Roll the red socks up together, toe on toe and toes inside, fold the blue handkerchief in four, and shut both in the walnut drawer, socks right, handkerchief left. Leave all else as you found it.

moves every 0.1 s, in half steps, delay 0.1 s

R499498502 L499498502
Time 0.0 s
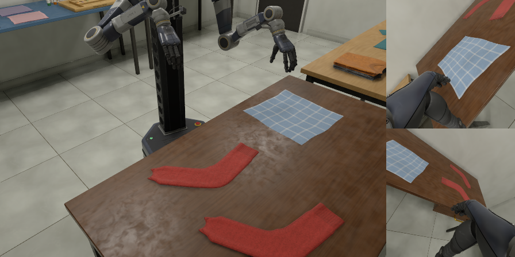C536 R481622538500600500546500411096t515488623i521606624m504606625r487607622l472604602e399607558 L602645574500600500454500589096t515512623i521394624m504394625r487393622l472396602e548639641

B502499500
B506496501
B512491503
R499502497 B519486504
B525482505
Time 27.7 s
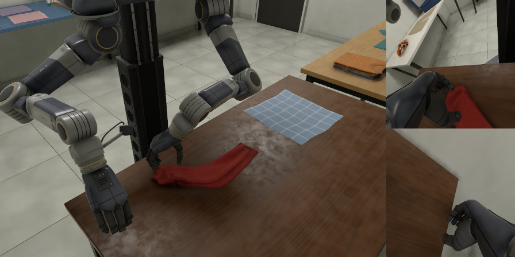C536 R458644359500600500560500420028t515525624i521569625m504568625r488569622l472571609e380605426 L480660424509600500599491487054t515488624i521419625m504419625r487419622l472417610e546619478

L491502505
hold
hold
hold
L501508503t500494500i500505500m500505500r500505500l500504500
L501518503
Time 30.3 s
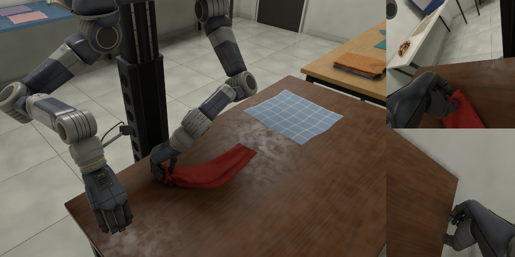C536 R458644359500600500560500420028t515525624i521569625m504568625r488569622l472571609e380605426 L478670425504600500599496488007t515467625i521443625m504448626r487450622l472446610e543624482

Lt500496499i500506500m500504499
Li500507499m500501499
L505506503500502500500i500508498
L505500503500502504500t501489498i500504499m500504499
L508484502502500514500t501485496i500505498m500505498e511500505
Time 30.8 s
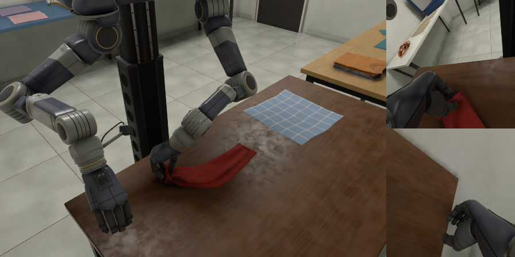C536 R458644359500600500560500420028t515525624i521569625m504568625r488569622l472571609e380605426 L478670425502600499599498487004t514467626i521448626m504449626r487453622l472451609e543624482

L510468502503498521500t502481494i499507497m500506497
L508464502503500521500t502481494i499508497m501507497
L505470503502500519500
L504482502
hold
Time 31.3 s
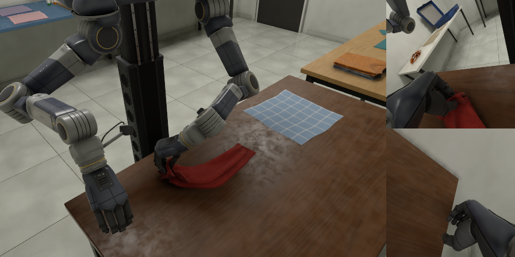C536 R458644359500600500560500420028t515525624i521569625m504568625r488569622l472571609e380605426 L479663425486599502598514488002t514465625i521447626m504448627r487453622l472451609e545624484

hold
hold
hold
L511492501500500513500
L526484497502500528500
L543486494506500543500
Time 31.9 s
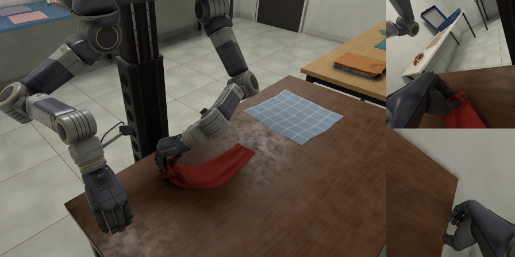C536 R457644359500600500560500420028t515525624i521569625m504568625r488569622l472571609e379605426 L480662424480598502597520488002t514465625i521447626m504448627r487453622l472451609e546625485

L555492491507500552500
L561510493506500549500
L557528496505500540500
L541532497503500526500
L525526499502500514500
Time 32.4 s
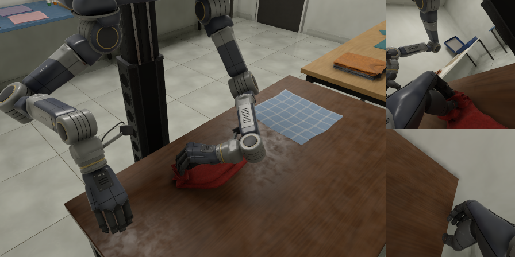C536 R458644359500600500560500420028t515525624i521569625m504568625r488569622l472571609e379605426 L493664422442581507581558491002t514464625i521447626m504448628r487453622l472451609e546626487

L513516502499500506500
hold
hold
hold
hold
L502498501499500493500t502486495i500507497m500506496r500499500l500498501
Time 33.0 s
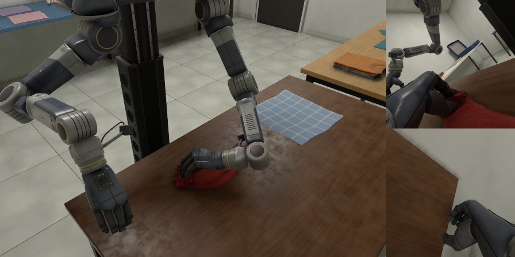C536 R458644359500600500560500420028t515525624i521569625m504568625r488569622l472571609e379605426 L496667422439579507578562490002t514464625i521447626m504448628r487453622l472451609e546625485

L506496501498500486500t501494498i500497500m500498498r500493500l499493501
L511494501498500477500t501504499i500491499m500489500r500486500l499484501
L514492502498500471500t500508499i500488500m500491498r500484500l500483500
L515488501496500467500t500510500i500489499m500490498
L513484502495500464500t500506500i500494499l501495499e524490505
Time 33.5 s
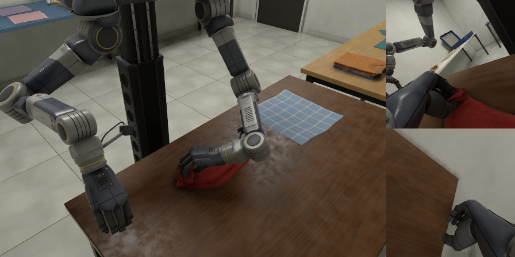C536 R458644359500600500560500420028t515525624i521569625m504568625r488569622l472571609e379605426 L499666421455589506588545489016t515468624i521437626m504438626r487438622l472435610e548624486

L503472504496500458500t500502500i500499499m500497499
L487460505494500451500i500501500
L455464507493500444500m500501500
L428476512493500444500
L429486511494500453500
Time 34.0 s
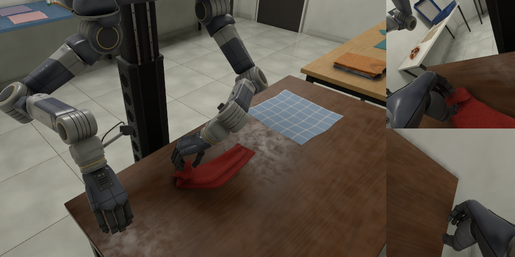C536 R458644359500600500560500420028t515525624i521569625m504568625r488569622l472571609e379605426 L495659422499600501599501488023t515472624i521434625m504434625r487435622l472432609e552621484

L446492507494500466500
L471496506497500483500
hold
L503500504500500500500
hold
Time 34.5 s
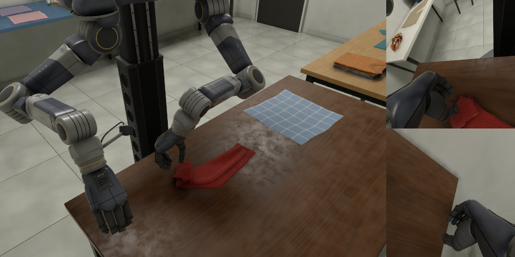C536 R458644359500600500560500420028t515525624i521569625m504568625r488569622l472571609e380605426 L486657423520598497597480488023t515472624i521435625m504434625r487435622l472432609e548616476

hold
L499498502
hold
hold
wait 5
L501512503t500503500i500497500m500497500r500496500l500496500
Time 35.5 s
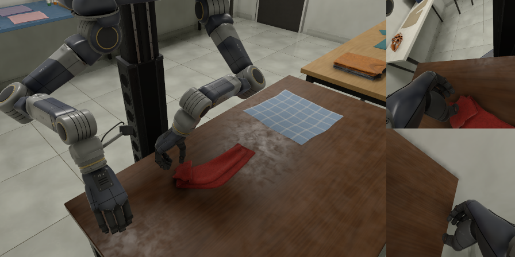C536 R458644359500600500560500420028t515525624i521569625m504568625r488569622l472571609e379605426 L486657423520598498597480488023t515472624i521435625m504434625r487435622l472432609e548616476

L503528504500498500500
L505544504
L505554504501498503500
L503548504
L503534504
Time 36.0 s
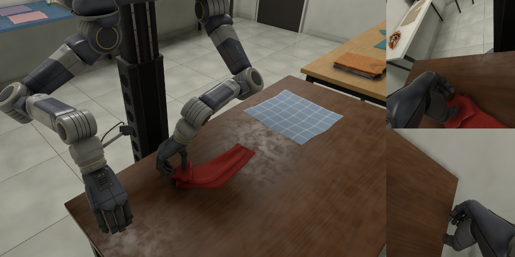C536 R458644359500600500560500420028t515525624i521569625m504568625r488569622l472571609e379605426 L487666423519598498598481489029t515475624i521432625m504432625r487431622l472429609e547619479

L503518504
hold
hold
hold
L504506502500500496500t501496500i500505500m500504500r500506500l500505500
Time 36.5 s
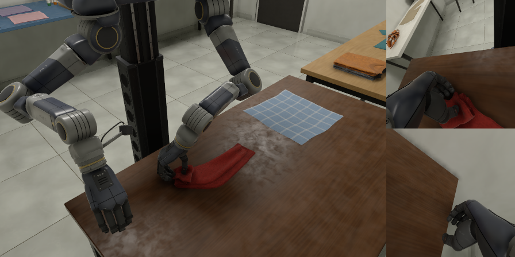C536 R457644359500600500560500420028t515525624i521569625m504568625r488569622l472571609e380605426 L487670423519598498598481489029t514475624i521432625m504432625r487431622l472429609e546620480

L505506503498500490500e502490490
L505506503499500488500i500505500m500504500r500506500l500505500
L505506503499498488500t500497500i500505500m500504500r501506500l500505500
L505506503499498488500i500505500m500504500r500506500l500505500
L505506503499500488500t500498501i500505500m500504500r500506499l501505500
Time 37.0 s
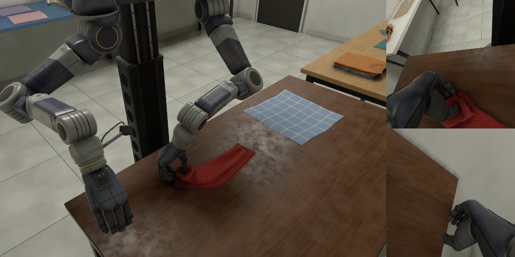C536 R458644359500600500560500420028t515525624i521569625m504568625r488569622l472571609e380605426 L488670423527596497596472490019t515471624i521438625m504436625r487438622l472435609e546618478

L507506503501500489500t500498501i500505500m500504500r500506499l501505500
L507504503501500489500t500497501i500505500m500504500r500506500l500505500
L508504502499500488500t501496500i500505500m500504500r500505500l500505500
L505506503500500491500t501495500i500506500m500504500r500505500l500505500
L505504503500500496500t501494500i500506499m500505500r500506500l500505500
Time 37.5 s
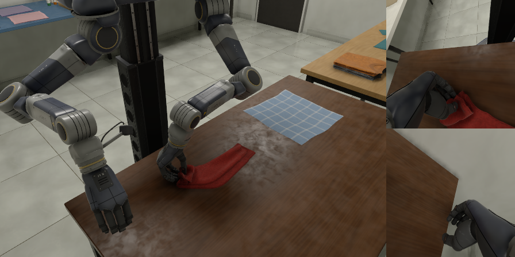C536 R458644359500600500560500420028t515525624i521569625m504568625r488569622l472571609e380605426 L489670423538593496592462490009t514467624i521444626m504443625r487447622l472443609e545617475

Lt500499500i500507498m500505500l500505500
L505504503501500503500i500507498m500505500l500505500
L505500503503500508500m500505500
L507490503503500526500m500506500
L510478502504502544500t501492498i499501499m500501499
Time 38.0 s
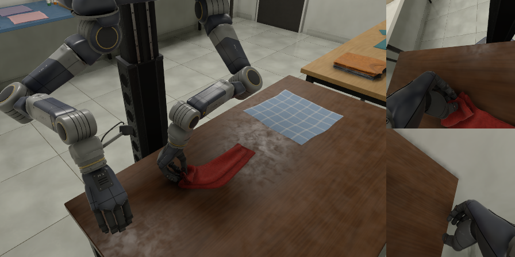C536 R458644359500600500560500420028t515525624i521569625m504568625r488569622l472571609e380605426 L490670422537593496592463490004t514469625i522450625m504449626r487453622l472450609e545617475

L512470499506502554500t501487497i499504499m500501498
L512466499506500558500t502483496i499506498m500502498
L509462500506500558500t502485496
L506462501505502555500
L506472501507502552500t502487496i498510497m501503499
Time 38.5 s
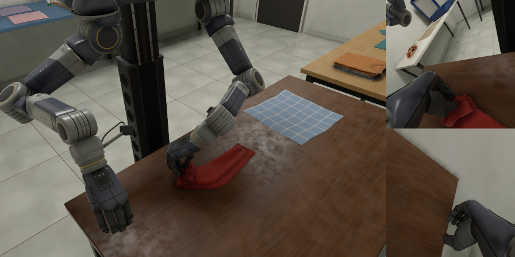C536 R458644359500600500560500420028t515525624i521569625m504568625r488569622l472571609e380605426 L490663422491600501599509488000t514463624i522448626m503450625r487453622l472451609e550622485

L511490501507500550500
L513518502507500550500
L515540501505500546500m500504498
L515542501504500533500
L513532502502500519500
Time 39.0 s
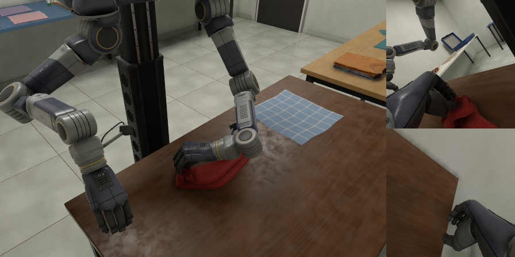C536 R458644359500600500560500420028t515525624i521569625m504568625r488569622l472571609e379605426 L491663422446584507583554490000t514463624i521448626m504450626r487453622l472451609e546626487

L507518503500500509500
hold
hold
hold
hold
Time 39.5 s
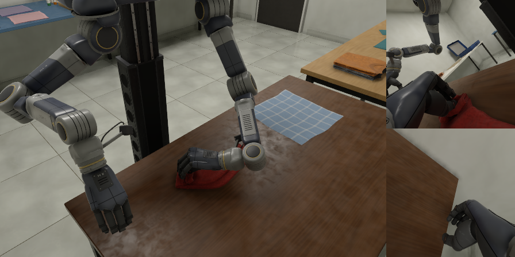C536 R458644359500600500560500420028t515525624i521569625m504568625r488569622l472571609e379605426 L493667422439579508578562490000t514462624i521447626m503450626r487453622l472451609e545625485

hold
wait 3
L504498502499500493500t502490497i499510497m501503499r500499500l500499500
L506496501499500484500t502497498i500502498m500496499r500493500l499494501
L511496501498500477500t501506500i500493499m500489500r500488501l499488501
L515494501496500471500t501509500i500489499m500487500r500487500l500486500e523494508
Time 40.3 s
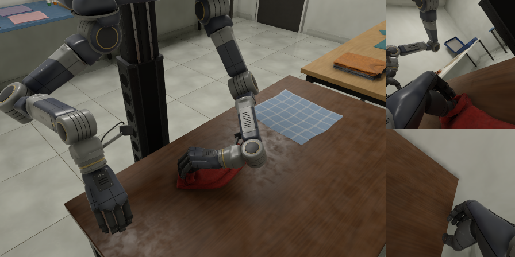C536 R458644359500600500560500420028t515525624i521569625m504568625r488569622l472571609e379605426 L494667422445583507583555490000t514462624i521446626m504447625r487449622l472447610e546625485

L517488501496500467500t501511501i500488499m500489500r501492499
L513482502496500463500t500510501i500493500r500493499l501494499
L499470502495500455500t500508501i500498500m500498500r500495500l501496500
L480460504493500448500
L449462509493500446500t500501500
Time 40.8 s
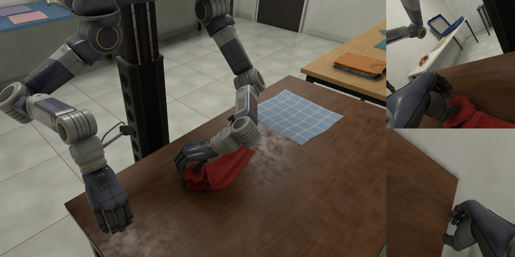C536 R458644359500600500560500420028t515525624i521569625m504568625r488569622l472571609e379605426 L497663421479598503597522488024t515474624i521435625m504435625r487435622l472434609e551623487

L425474513493500446500t500497500
L426484511495500455500
L445490509496500467500
L472496507497500483500
hold
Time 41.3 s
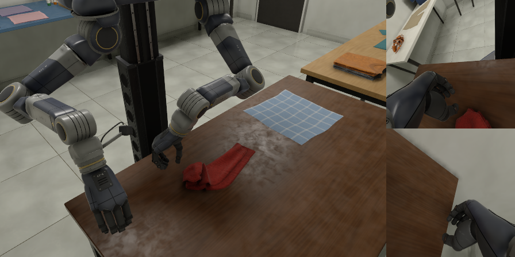C536 R457644359500600500560500420028t515525624i521569625m504568625r488569622l472571609e379605426 L482657423520598497597480488022t515472624i521435625m504435626r487435622l473433610e547615475

L501498503
hold
hold
hold
hold
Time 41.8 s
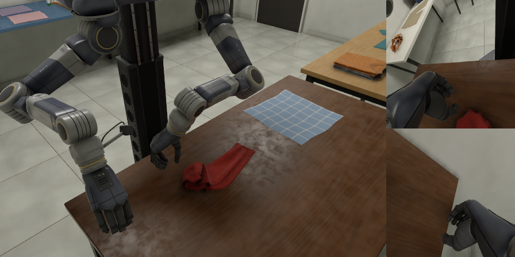C536 R458644359500600500560500420028t515525624i521569625m504568625r488569622l472571609e379605426 L483657423520598497597480488022t515472624i521435625m504435626r487435622l473433610e547616475

L522500500501496498500t500501500i500499500m500499500r500498500l500498500e514494504
L542502496501492498500e522496510
L548514492500490500500r500499500
L542528496500492500500
L525542499500494500500
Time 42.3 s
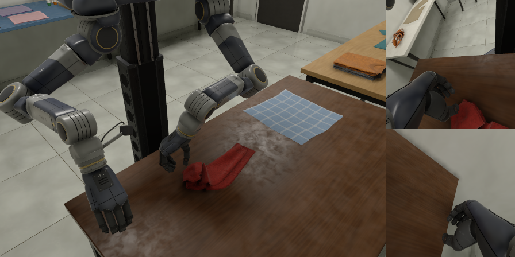C536 R458644359500600500560500420028t515525624i521569625m504568625r488569622l472571609e380605426 L491660421520598499598480493024t515473625i521434625m504434626r487433622l473431609e550616477

L509552500
L501546503
L499532502
L499518502
L501506503
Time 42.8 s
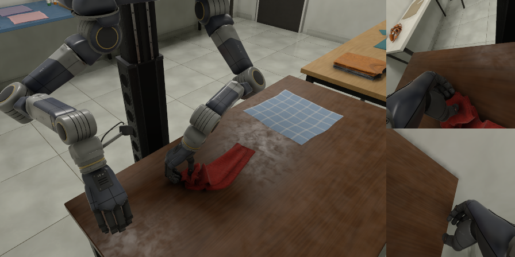C536 R457644359500600500560500420028t515525624i521569625m504568625r488569622l472571609e379605426 L492670421520598500598480495023t515473624i521435625m504434625r487433622l473431609e549619480

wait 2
Li500499501
L503504504499500497500t500495500i500502501m500504500r500505500l500505500
L504504502499500493500t500494500i500504500m500505500
L505504503500500487500i500505500m500505500r500505500l500505500
L505504503499500484500t500495500i500505500m500505500r500506500l500506500
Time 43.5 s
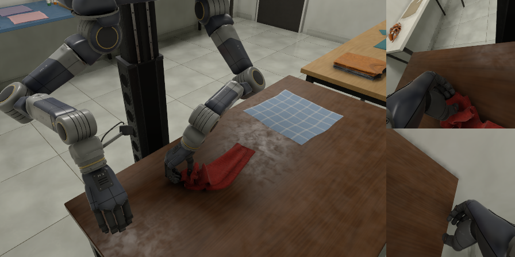C536 R458644359500600500560500420028t515525624i521569625m504568625r488569622l472571609e380605426 L493670421522597499597478495018t515470625i521437626m504437625r487437622l473435610e549619480

L505504503499500484500t500495500i500504500m500505500l500506500
L505504503499500484500t500495500i500505500m500506500r500506500l500506500
L505504503500500487500t500494500i500504501m500506500r500506500l500506500
L505502503499500488500t500494500i500504501m500506500r500506500l500506500
L505502503499500488500t500493500i500505500m500506500r500506500l500506500
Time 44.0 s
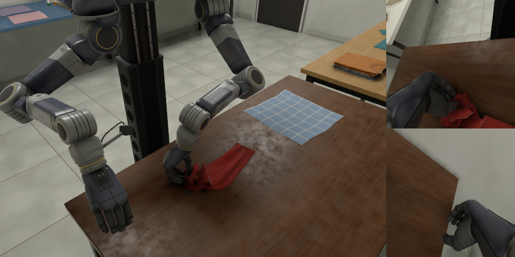C536 R458644359500600500560500420028t515525624i521569625m504568625r488569622l472571609e380605426 L494671421535594498593465495004t515464625i521445626m504445626r487445622l472443610e548617477

L505504503t500491499i500507498m500507499r500506500l500506499
L505502503501500498500t500492499i500505499m500502499
L503496504501502507500t501489496i500506498m501503498
L500488504500504518500t501484494i499509497m501504497
L498472508503506535500t501482494i499510497m501506498
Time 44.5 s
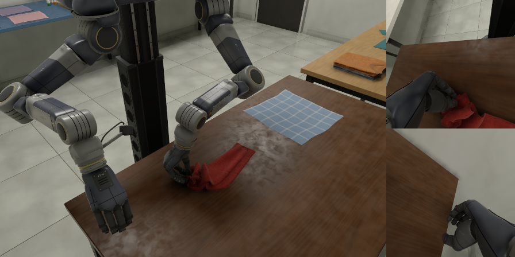C536 R458644359500600500560500420028t515525624i521569625m504568625r488569622l472571609e380605426 L494670421538592498592462494000t515462626i522447626m504449626r487453622l472451609e547616476

L496456509506508549500e523510526
L490448506504508548500
L484450506503506537500
L474452508502502519500
L468458507i498510496
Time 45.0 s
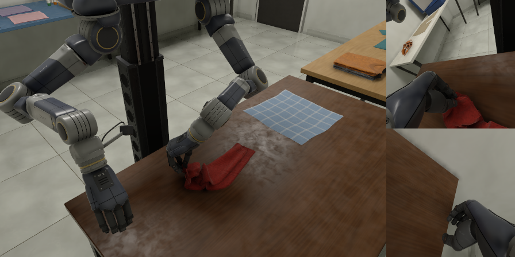C536 R458644359500600500560500420028t515525624i521569625m504568625r488569622l472571609e379605426 L490659422501600500599499488000t515462626i522448626m504450627r487453622l472451609e551619481

L459472507501500503500
L452490508500500504500
L452508508499500506500m500505497
L455518507501500507500
L465522508501500507500
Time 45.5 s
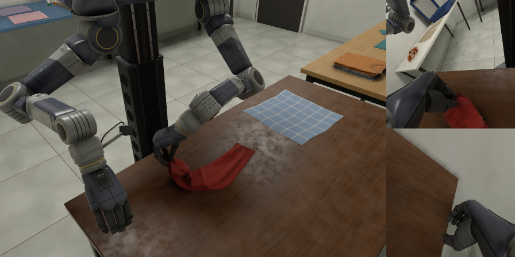C536 R457644359500600500560500420028t515525624i521569625m504568625r488569622l472571609e379605426 L479655424497600500599503488000t514462626i521449626m504450626r487453622l472451609e548619479

L478520505
L489512504
L498504504499500502500
hold
L501498503
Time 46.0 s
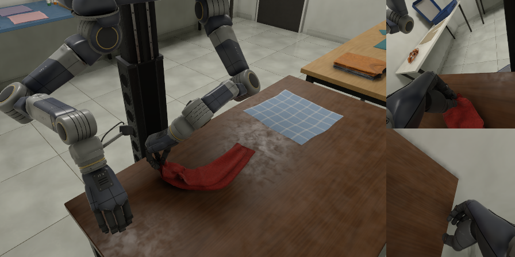C536 R458644359500600500560500420028t515525624i521569625m504568625r488569622l472571609e379605426 L474659424494600501599507488000t514462626i521449626m503450626r487453622l472451609e545621480

hold
hold
L509490500501498507500
L519480498503498517500
L529470496502496528500
L537466493502496534500
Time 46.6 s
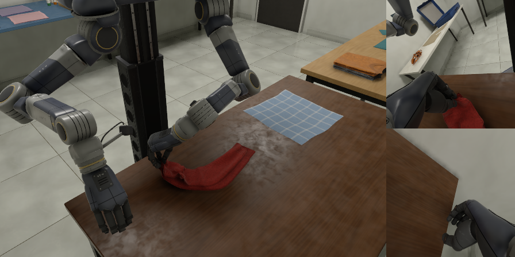C536 R457644359500600500560500420028t515525624i521569625m504568625r488569622l472571609e379605426 L475657424487599502599513489000t514462626i521449626m503450626r487453622l472451609e546622481

L545472493503496535500
L550480493502498532500
L551488495503500530500
L551496495502500528500e513498506
L546512495502500523500
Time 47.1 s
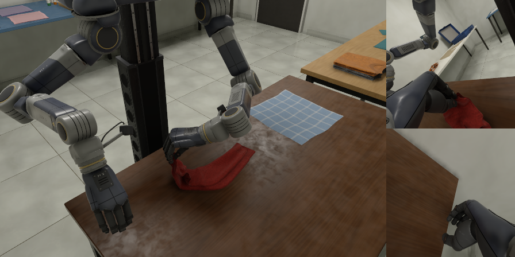C536 R458644359500600500560500420028t515525624i521569625m504568625r488569622l472571609e379605426 L486650421458591504590542492000t514462626i521449626m503450626r487453622l472451609e549625487

L541528497502500519500
L532540498501500516500
L525544499500500513500
L518548500500500509500
L513548502501500507500
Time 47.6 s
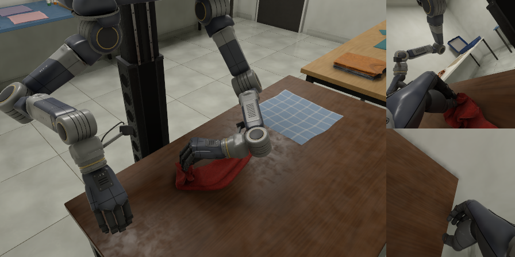C536 R458644359500600500560500420028t515525624i521569625m504568625r488569622l472571609e379605426 L496658420442581505581558493000t514462626i521449626m503450626r487453622l472451609e549625487

L508540502
L504530502
L502516501500500500500
L501504503
Lt502482494
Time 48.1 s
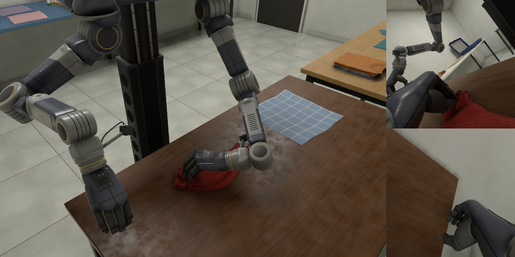C536 R458644359500600500560500420028t515525624i521569625m504568625r488569622l472571609e379605426 L498667419439579506579562493000t514462626i521449626m503450626r487453622l472451609e547624484

hold
hold
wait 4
L504498502498500495500
L506498501499500488500t502487496i500505498m501501498r500496500l500496501
L510496502499500479500t501499498i500495500m500492499r500487501l499489501
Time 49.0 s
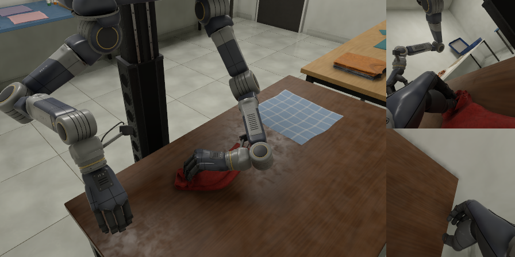C536 R458644359500600500560500420028t515525624i521569625m504568625r488569622l472571609e379605426 L498667419441581505580559493000t514462626i521449626m503450626r487453622l472451609e547624485

L513492502497500474500t501508498i500492499m500487499r499484501l501487501
L514492502498500472500t501509499i500486501m500487500r501490500l500487500
L513490502498500471500t501510499i500485499r501493499l501493499
L511480501497500465500t500506500i500492499l500494499e524486500
L502468501496500461500t500502500
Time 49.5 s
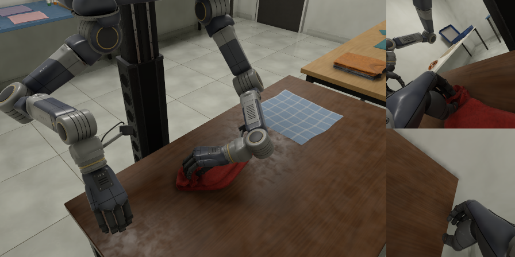C536 R458644359500600500560500420028t515525624i521569625m504568625r488569622l472571609e379605426 L502665419463593504593537492021t515471624i521435626m504435625r488437622l472435609e552623487

L480464504496500458500i500501500
L459468507496500456500t500499500
L436478509497502454500
L423486508497500454500
L432490508496500463500
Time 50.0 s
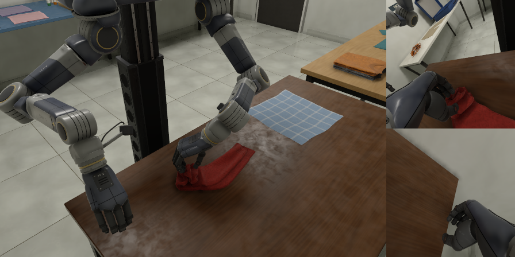C536 R458644359500600500560500420028t515525624i521569625m504568625r488569622l472571609e379605426 L496659420499600501600501491022t515472624i521435626m504435625r488435622l472432609e553618482

L453494506497500474500
L476496504
L494498504499500497500
hold
hold
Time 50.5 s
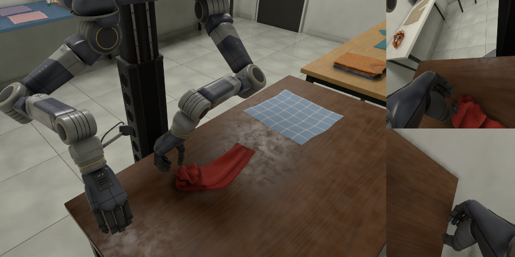C536 R458644359500600500560500420028t515525624i521569625m504568625r488569622l472571609e379605426 L486657420520598499597480491022t515471624i521435626m504435625r488435622l472432609e548614474

L501512503501500503500t500504500i500496500m500496500r500495500l500496500
L503528504500498504500t500510500i500490500m500490500r500490500l500490500
L507544503499498506500r500490500
L510552502501498507500
L508546502501498507500e500512513
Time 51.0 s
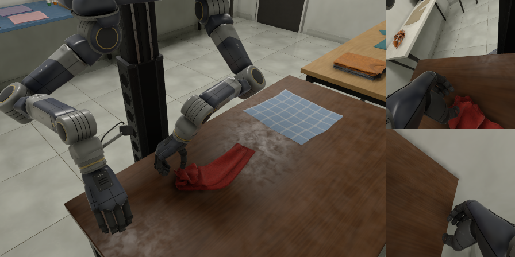C536 R458644359500600500560500420028t515525624i521569625m504568625r488569622l472571609e379605426 L486663420518598499598482492037t515479624i521427626m504427625r488426622l472424609e548617477

L505534503
L503518504
L501506503
hold
hold
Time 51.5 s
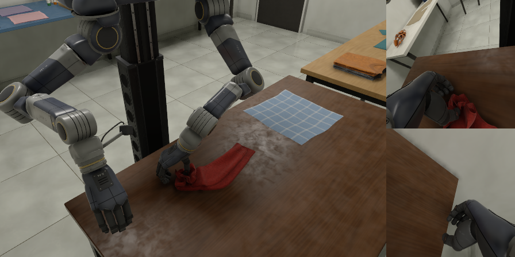C536 R457644359500600500560500420028t515525624i521569625m504568625r488569622l472571609e379605426 L487670420514599499599486493041t515481624i521426625m504425625r488424622l472423609e548619479

L504504502498500495500t500496500i500504500m500504500r500505500l500505500
L505504503498500490500t500495500i500505500m500505500l500506500
L508506502500500487500m500505500r500505500l501506500
L508506502500500487500t500496500i500505500m500505500r500505500l501506500
L510506502499500488500t500496500i500505500m500505500r500505500l500505500
